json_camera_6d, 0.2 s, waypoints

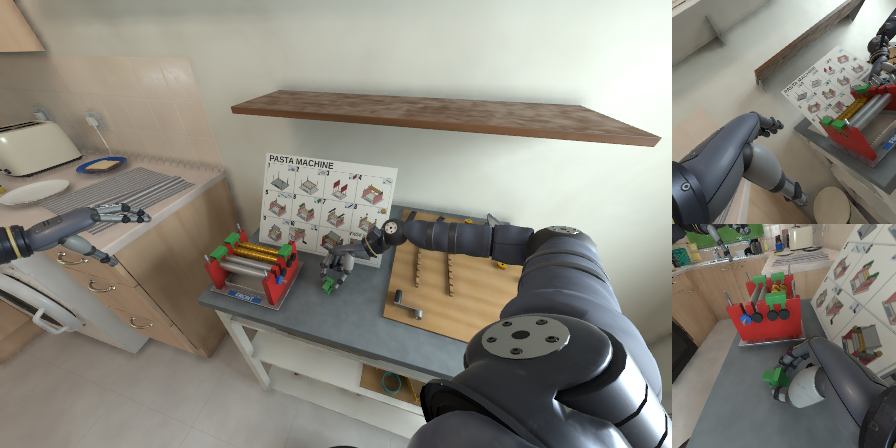R -15 159 630, -40 92 1, -82 -36 45, 20, tips 15 29 125, 24 63 126, 6 64 126, -10 40 67, -22 39 60. L -476 35 518, 35 36 87, -50 85 -15, 96, tips 15 12 123, 21 -106 124, 4 -106 125, -13 -107 122, -28 -104 102. Base. Head -33 39. Camera 546, 0 -78 -63
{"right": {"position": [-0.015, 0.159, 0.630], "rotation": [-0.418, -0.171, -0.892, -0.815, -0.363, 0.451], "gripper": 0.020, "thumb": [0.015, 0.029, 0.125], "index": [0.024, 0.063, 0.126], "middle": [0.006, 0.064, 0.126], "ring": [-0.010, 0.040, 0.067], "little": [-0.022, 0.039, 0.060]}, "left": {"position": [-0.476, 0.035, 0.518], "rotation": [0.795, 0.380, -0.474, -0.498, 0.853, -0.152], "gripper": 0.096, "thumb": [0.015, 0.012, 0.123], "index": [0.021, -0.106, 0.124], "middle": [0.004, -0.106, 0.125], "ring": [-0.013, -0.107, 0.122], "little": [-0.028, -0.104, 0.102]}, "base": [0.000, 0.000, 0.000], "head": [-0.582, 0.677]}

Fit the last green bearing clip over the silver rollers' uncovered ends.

{"right": {"position": [-0.015, 0.159, 0.630], "rotation": [-0.418, -0.171, -0.892, -0.815, -0.363, 0.451], "gripper": 0.004, "thumb": [0.016, 0.039, 0.122], "index": [0.023, 0.057, 0.124], "middle": [0.006, 0.061, 0.124], "ring": [-0.010, 0.040, 0.065], "little": [-0.021, 0.039, 0.059]}, "left": {"position": [-0.476, 0.035, 0.518], "rotation": [0.795, 0.379, -0.474, -0.498, 0.853, -0.153], "gripper": 0.096, "thumb": [0.015, 0.012, 0.123], "index": [0.021, -0.106, 0.124], "middle": [0.004, -0.106, 0.125], "ring": [-0.013, -0.107, 0.122], "little": [-0.028, -0.104, 0.102]}, "base": [0.000, 0.000, 0.000], "head": [-0.580, 0.677]}
